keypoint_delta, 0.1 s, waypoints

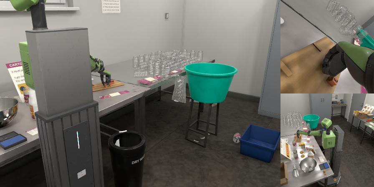R -302 586 1930, 0 100 0, 58 0 81, 18, tips 15 29 124, 24 61 125, 6 63 125, -10 41 63. Base. Camera 614, 0 33 94, 100 1 0

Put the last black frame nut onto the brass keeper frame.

R499470501510499511493499487t501512497i499494498m500494498r500500496 B500500500
